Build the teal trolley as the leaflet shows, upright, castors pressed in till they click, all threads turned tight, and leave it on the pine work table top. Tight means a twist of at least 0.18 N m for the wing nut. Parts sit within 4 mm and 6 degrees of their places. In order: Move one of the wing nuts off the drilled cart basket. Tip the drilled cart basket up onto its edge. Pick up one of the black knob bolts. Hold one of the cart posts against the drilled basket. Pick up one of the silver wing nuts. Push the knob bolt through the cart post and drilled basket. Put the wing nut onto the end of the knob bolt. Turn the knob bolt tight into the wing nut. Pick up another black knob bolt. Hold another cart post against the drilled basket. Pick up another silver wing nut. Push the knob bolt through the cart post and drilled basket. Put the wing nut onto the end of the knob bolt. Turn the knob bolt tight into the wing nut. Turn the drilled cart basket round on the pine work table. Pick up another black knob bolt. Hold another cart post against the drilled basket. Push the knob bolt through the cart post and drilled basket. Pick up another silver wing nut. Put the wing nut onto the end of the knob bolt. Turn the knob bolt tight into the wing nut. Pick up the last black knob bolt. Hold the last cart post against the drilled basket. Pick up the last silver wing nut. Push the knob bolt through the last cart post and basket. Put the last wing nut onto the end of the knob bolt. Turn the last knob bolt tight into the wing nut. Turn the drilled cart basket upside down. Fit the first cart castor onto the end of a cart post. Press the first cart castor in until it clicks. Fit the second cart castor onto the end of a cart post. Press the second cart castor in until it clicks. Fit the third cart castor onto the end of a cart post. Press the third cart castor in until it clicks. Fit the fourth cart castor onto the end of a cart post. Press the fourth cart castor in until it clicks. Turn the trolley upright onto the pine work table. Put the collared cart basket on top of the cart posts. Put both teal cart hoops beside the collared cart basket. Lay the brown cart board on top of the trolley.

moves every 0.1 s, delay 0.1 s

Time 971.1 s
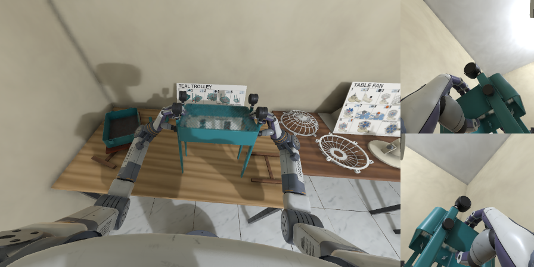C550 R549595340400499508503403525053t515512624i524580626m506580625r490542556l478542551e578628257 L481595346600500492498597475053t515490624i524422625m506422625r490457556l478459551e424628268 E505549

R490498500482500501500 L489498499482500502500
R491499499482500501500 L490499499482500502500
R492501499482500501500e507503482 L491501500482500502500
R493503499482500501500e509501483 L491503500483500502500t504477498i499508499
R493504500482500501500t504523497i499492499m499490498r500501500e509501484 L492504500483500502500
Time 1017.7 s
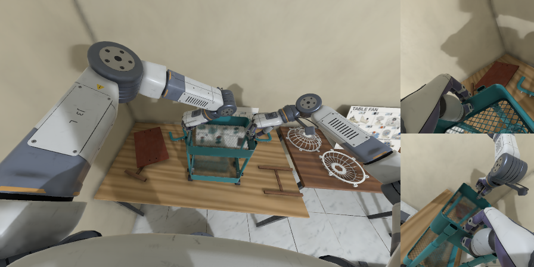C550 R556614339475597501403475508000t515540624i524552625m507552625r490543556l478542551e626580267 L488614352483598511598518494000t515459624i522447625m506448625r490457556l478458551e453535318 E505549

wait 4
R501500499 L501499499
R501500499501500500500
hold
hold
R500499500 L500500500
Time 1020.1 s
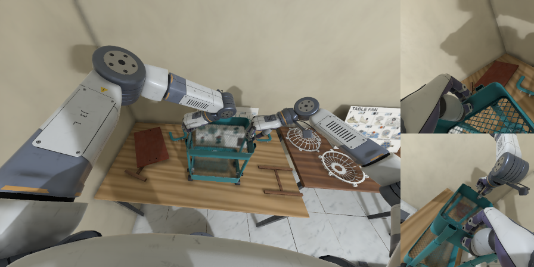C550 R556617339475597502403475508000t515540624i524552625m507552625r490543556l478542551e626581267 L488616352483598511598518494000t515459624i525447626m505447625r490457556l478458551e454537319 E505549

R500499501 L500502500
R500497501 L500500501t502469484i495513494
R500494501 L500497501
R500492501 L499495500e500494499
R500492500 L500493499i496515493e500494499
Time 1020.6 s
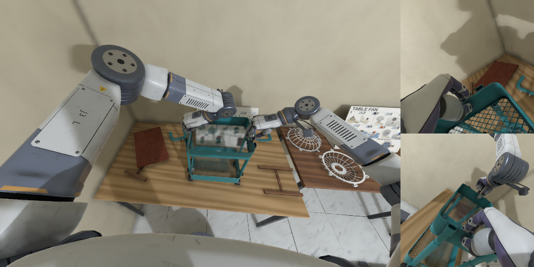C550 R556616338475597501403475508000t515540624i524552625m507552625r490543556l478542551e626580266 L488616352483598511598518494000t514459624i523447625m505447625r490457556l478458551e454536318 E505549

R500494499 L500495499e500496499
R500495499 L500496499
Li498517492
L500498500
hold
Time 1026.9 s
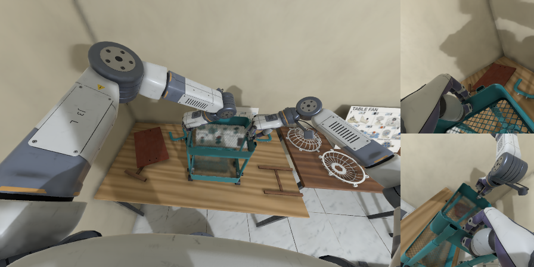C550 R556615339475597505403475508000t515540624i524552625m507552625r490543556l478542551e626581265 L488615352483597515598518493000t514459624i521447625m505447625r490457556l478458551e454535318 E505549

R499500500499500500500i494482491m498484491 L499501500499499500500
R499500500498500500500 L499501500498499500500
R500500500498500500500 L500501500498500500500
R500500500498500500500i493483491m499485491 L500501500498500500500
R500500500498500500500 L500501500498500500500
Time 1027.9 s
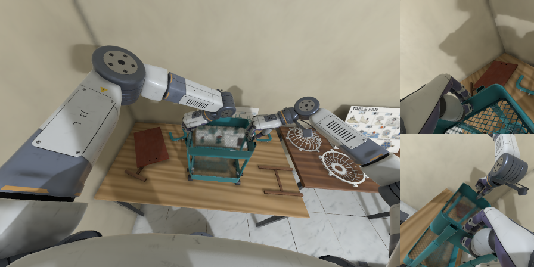C550 R556617339475597501404475509000t515540624i525552625m506552625r490543556l478542551e625582266 L488617353483598510598517493000t514459624i521447625m505447625r490457556l478458551e454537318 E505549

R500498500
R500504500e501497500 L500504499
R500532500 L499533499e509518502
R500555500 L500556499e508539503
R500532500500499500500 L500531500e499530503
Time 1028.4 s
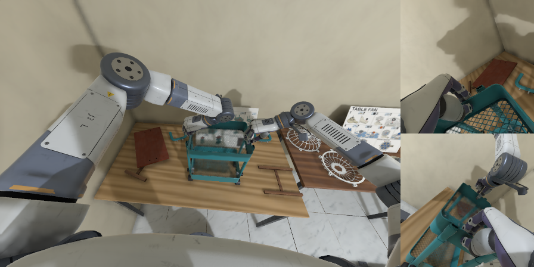C550 R556629339475597500404475509000t515540624i525552625m506552625r490543556l478542551e624585267 L488629353483598510598518493000t514459624i521447625m505448625r490457556l478458551e456545320 E505549

R499493501 L500493501
R498486500t505533482i494483492m499484490 L499487500t506466481i498517492m499517490
L499490498
hold
hold
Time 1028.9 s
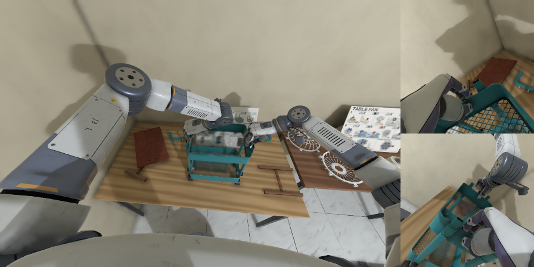C550 R556627339475597500403475509000t517540624i528552625m507552625r490543556l478542551e624584266 L488627352483598510598517493000t516459624i526448625m508447625r490457556l478458551e454546319 E505549

R500498499
hold
hold
hold
hold
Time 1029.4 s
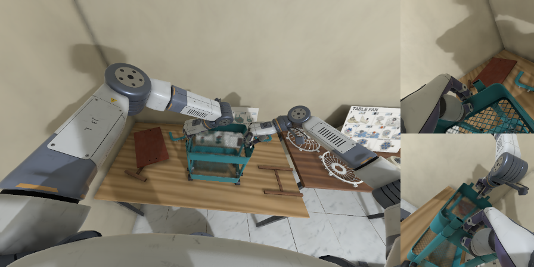C550 R556627339475597500403475509000t517540624i528552625m507552625r490543556l478542551e624584266 L488627352483598510598517493000t516459624i526448625m508447625r490457556l478458551e454546319 E505549

R500500499i490482491 L500501500
R500503499 L500503500t504466481i493517491
R500505499 L500505499
R500506500 L500507499
R500506500 L500506500
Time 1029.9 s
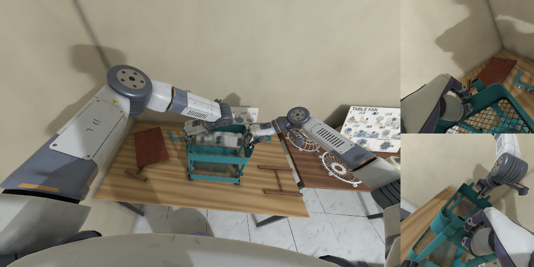C550 R556629339475597500403475508000t516541624i526552625m507552625r490543556l478542551e624585266 L488629353483598510598517493000t516459624i524447625m508447625r490457556l478458551e455548320 E505549

R500504500 L500504500
R500502500
hold
hold
R500499500 L500499500
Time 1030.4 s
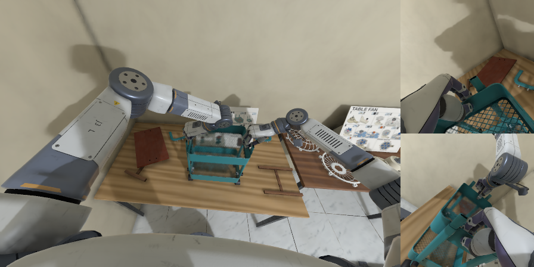C550 R556630339475597500403475508000t516541624i526552625m507552625r490543556l478542551e623586266 L488631353483598510598517493000t515459624i524447625m508447625r490457556l478458551e455548320 E505549

hold
hold
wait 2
R500499499500501500500 L501498501500501500500
R501499497500503500500 L502498503500502500500
R503499495501505500500 L505499507500505500500
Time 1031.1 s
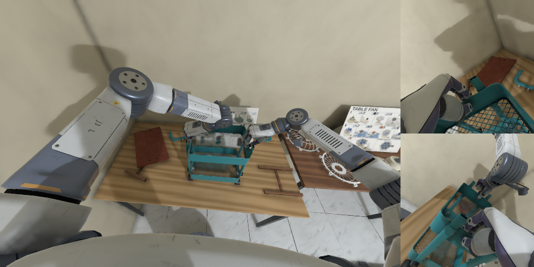C550 R556630339475597500404475510000t516541624i526552625m507552625r490543556l478542551e624585265 L488630353484598510598517492000t515459624i524447625m508447625r490457556l478458551e455548319 E505549

R504499492501506500500 L508499509500507500500
R504499491500508500500 L510498511501508500500e505505500
R504499490500510501500e506497491 L511499512501510500500t506466482i495518491m497518489e502509500
R504499490500510501500e511493482 L512499513500510500500e502510500
R504499489500510500500 L513499512500510500500e502509500
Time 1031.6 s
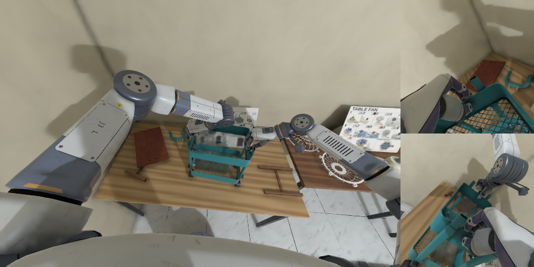C550 R558630335476597504406475522000t516541624i526552625m507552625r490543556l478542551e628584259 L492631358485598512596518479000t515459624i524447625m507447626r490457556l478458551e457550319 E505549

R503499488500510500500 L513499510501510500500e501510499
R504499488500509500500 L513499508501509500500e502513500
R506499489500507500500 L514499504500507500500e502513499
R508499490500505500500 L514499501500505500500e505513499
R511499491 L515499498501503500500e506512498
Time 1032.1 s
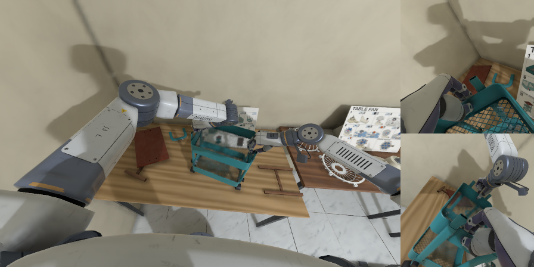C550 R560630330477597508411476538000t516541624i526552625m507552625r490543556l478542551e634579249 L499630364487598514591518463000t515459624i525447625m506447626r490457556l478458551e458556319 E505549

R514499492 L515499494e506513497
R514499493 L514499493e507511497
R512499494t505533482i493481490 L512499494e506508497
R508499495 L508499496e505507498
R505499497 L505499497e501506498
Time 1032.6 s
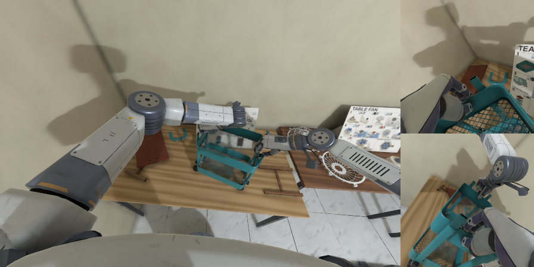C550 R567630326477597508412476540000t516541623i524552625m507552625r490543556l478542551e636575243 L507630361487598515590518461000t515459624i525447625m506447626r490457556l478458551e462564317 E505549

hold
hold
hold
R500499500500501500500
hold
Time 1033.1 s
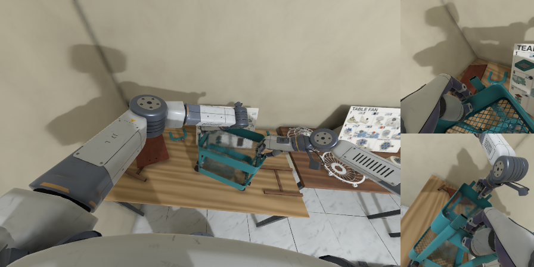C550 R568630325477597508412476540000t515541623i523552625m507552625r490543556l478542551e636575243 L508631361487598515590518461000t515459624i525447625m506447626r490457556l478458551e463565317 E505549

R500499499 L500499499
R499499497 L499499498i494519490
L499499497e496505500
R499499498
hold
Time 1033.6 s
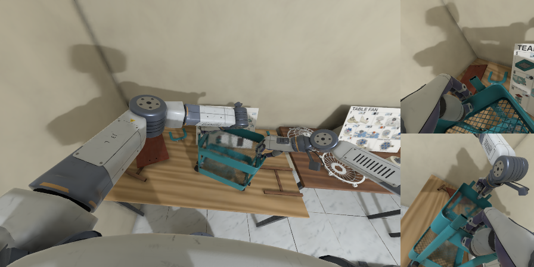C550 R568630325477597508412476540000t515541623i523552625m507553625r490543556l478542551e637575242 L507630360487598515590518461000t515459624i525447625m506447626r490457556l478458551e462566317 E505549

hold
hold
R500500500t503517493i498490496m499491495 L500500499t503482493i497510496m499510495
Rt500499500i500499500m500499500 Lt500501500i500501500m500501500
Rt500498500i500502500m500502500 Lt500502500i500498500m500498500
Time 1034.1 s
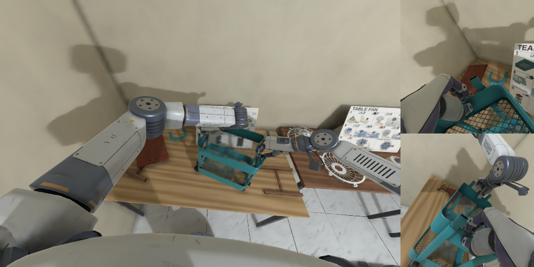C550 R567630325477597508412476540000t515541624i523552625m507553625r490543556l478542551e637575242 L507630360487598515590518461000t515459624i525447625m506447626r490457556l478458551e462566317 E505549

Rt500496500i500504500m500504500 Lt500504500i500496500m500496500
Rt500491500i500513501m500512500r500499502l500499501 Lt500509500i501489500m500489499r500501502l500501501
Rt500486500i500514500m500514500r500497503l501497503 Lt500513499i499486499m500486499r500503504l501503503
Rt500490501i500509500m500510500r500498506l500499504 Lt500510500i499490500m500490500r500501505l500501504
Rt500496500m500504500r500499504l500499503 Lt500505500i499496500m500496500r500501503l501501503
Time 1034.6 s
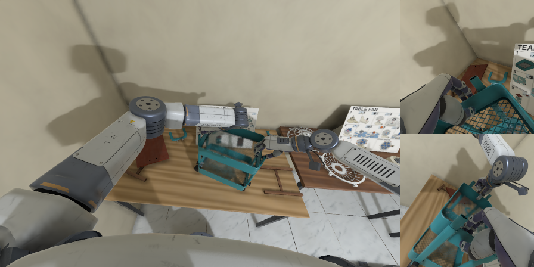C550 R567630325477597508412476540019t515530624i523564626m507564625r490541558l478540552e637575242 L508630360487598515590518461018t515469624i525437625m506437625r490458558l478460552e462566317 E505549

Rr500500503l500501504 Lr500499504l501500506
Rt500501500i501500500r500500502l501499504
Rr500500502l501499504 Lr500499503l500500504
Rr500500502 Lr500500502
Rr500500502
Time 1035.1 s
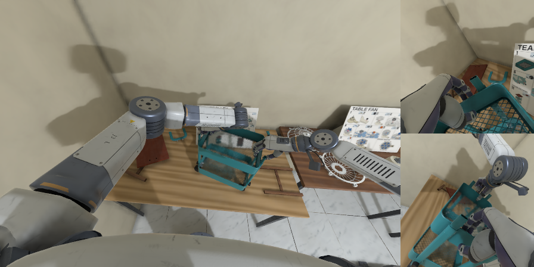C550 R568630325477597508412476540026t515526624i524567626m507568625r490540563l479539559e637575242 L508630360487598515590518461027t515474624i524433625m506432625r490458564l479461559e462566317 E505549

R500499499r500500502 L500499500r500501501
R501496499 L500496500e498502500
R502492499 L501491499r500501501e497503500
R503487499 L502486498e496500500
R503482499 L502481497
R503476499 L502476498e497484502
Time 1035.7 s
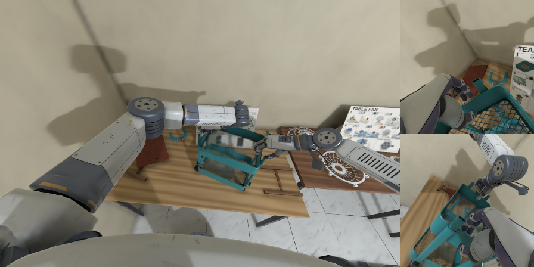C550 R569626324477597508412476540026t515526624i524567626m507568625r490540566l479539560e638572241 L508626360487598515590518461027t515474624i524433625m506432625r490459566l478461560e461566318 E505549

R503472499 L502473498e500475503
R503474499 L501475499e499474502
R502480499 L501481499e499480501
R501488500 L501489499e499488500
L501496500
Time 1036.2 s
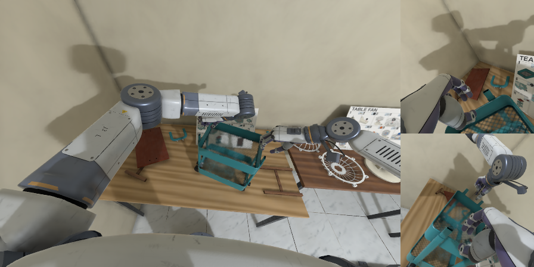C550 R570614324477597509412476540026t515526624i524567626m507568625r490540566l479539560e639568240 L509615359487598516590518461027t515474624i524433625m506432625r490460566l478461560e461556319 E505549

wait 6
L500500500
hold
hold
Lt500501501i500498501m500501500
Lt499509502i498489503m500507496
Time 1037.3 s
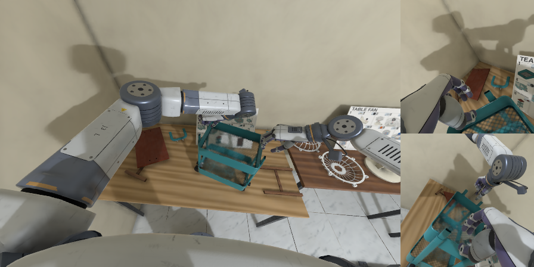C550 R570614324477597508412476540026t515526624i524567626m507568625r490540566l479539560e639568240 L509614359487598515590518461027t515474624i524433625m506432625r490460566l478461560e461555319 E505549

Lt499522502i495475502m499519478
Lt500531499i496469498m500521462
Lt500529496i493474495m501513460
Li495486496m501505473
Lt500508498m500501489
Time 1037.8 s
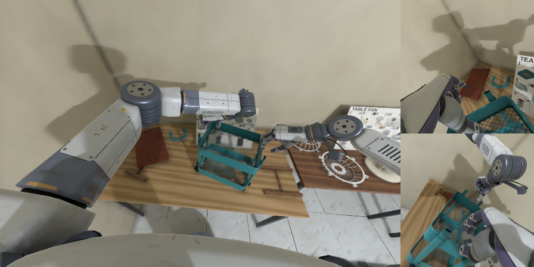C550 R570614324477597508412476540026t515526624i524567626m507568625r490540566l479539560e639568240 L509614359487598515590518461067t515508624i517397625m506455582r490460566l478461560e461555319 E505549

Lm500501495
hold
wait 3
Rt500499500i500501500
Rt500493501i499509501m499493495
Rt500480502i497523502m498482481
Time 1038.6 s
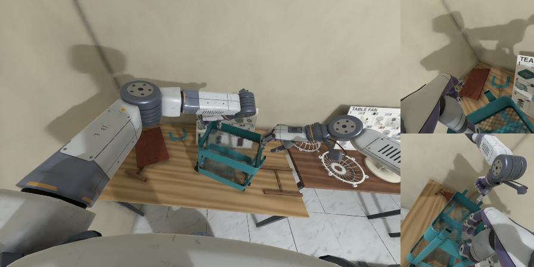C550 R570614324477597508412476540026t515526624i524567626m507568625r490540566l479539560e639568240 L509614359487598515590518461072t515512623i515394624m506457574r490460566l478461560e461555319 E505549

Rt500469500i494531499m499479466
Rt500469498i495527497m501485459
Ri494516496m501494471
Rm501498488
Rm500500495
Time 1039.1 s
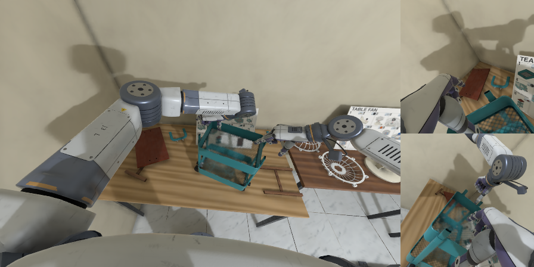C550 R570614324477597508412476540069t515490624i517604625m506544580r490540566l479539560e639568240 L509614359487598515590518461072t515512623i515394624m506457574r490460566l478461560e461555319 E505549

Rm500500497
hold
hold
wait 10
R501499507500502499500t500506501i500497501 L495500503499502498500t501497501i500506501
R502497516500505498500t500516501i500488501 L488501507498503496500t501488501i500518498e482491504
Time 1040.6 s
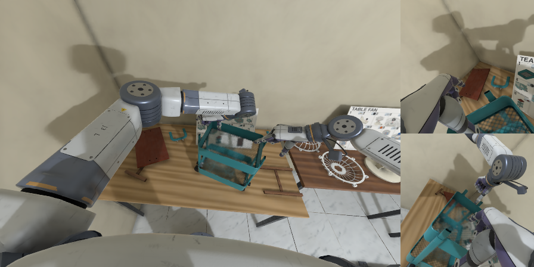C550 R570613325477597509412476541069t515489623i515602625m506544575r490540566l479539560e638568241 L508614359488598515590517460071t515512623i515396624m506457574r490460566l478461560e459555319 E505549

R504495528500509497500t500515499i500488500 L477503513496505494500t500489501e469486505
R505494537500512496500t500512494i500490496 L468503519495508491500t500488500i500515489
R508494543500514494500t500511488i500491488 L460502524494510490500t500491495i501512485
R510496544499516494500t501511485i501489483e496504516 L457502526494511490500t500488488i501511487e444496498
R513497543499517494500t501512488i501490486e491505527 L455499527494512490500t500488484i501509494e444494495
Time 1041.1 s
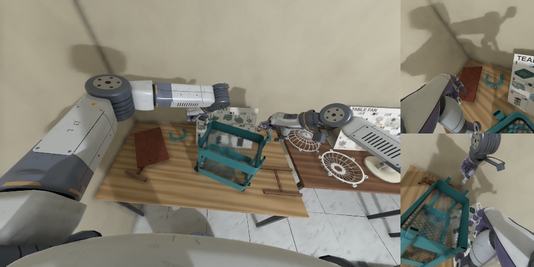C550 R574611342486598512421482558038t515511616i515583618m506544575r490540566l479539560e636572250 L494615368503600507585501448040t516494622i516422611m506457574r490460566l478461560e442552320 E505549

R515499540499517494500t500505493i501491493 L456497526495512492500t500489487i500502499e449500491
R514500538498517494500t500502498i500497499 L455495527495512494500t500493495i500501500
R513500538498517495500t500502499i500499500 L454493527496512496500t500497500i501506498m500500499r500500499l501500499
R510500540499517495500t501509498i501495498m500500498r500501499l500500498 L453493527497512497500t500497499i500502500m500499500r500500501l501500500
R508499542499517494500t500502499i500497499m500500499r500501500l500501500 L454494527499511499500t501495497i501504499m500500499r500500499l500500499
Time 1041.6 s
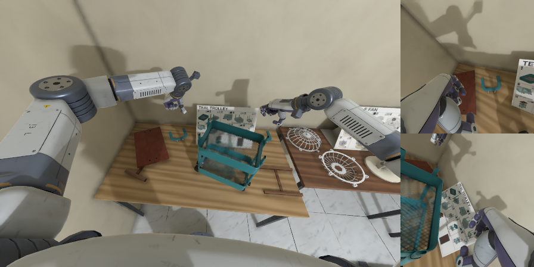C550 R581610364499599510442491581024t516519606i516574608m506544574r490540566l479539560e629573264 L469612382516599495570486430023t516481609i517430607m506457574r490460565l479461559e416550316 E505549

R505498544499517494500t500506499i501492498m500500498r500500498l500501499 L455495526500511500500t502487495i502510496m500500497r500500497l500500498
R503497545499517494500t500497501i500499501m500500501r500500501l500500501 L456496525501512501500t500500499i500501500m500501500r500501500l500501500e480498490
R502498546499517494500t501504499i501495499m500500499r500500499l500500499 L455499526503512503500t500502501i499495502m500500501r500500502l500500501e483498491
R503500545499517494500t500498501i499504502m500500501r500500502l500499501 L456502526504512504500m500500502r500500502
R505502543499517493500t500499501i499504501m500500501r500500501 L458504527504512504500
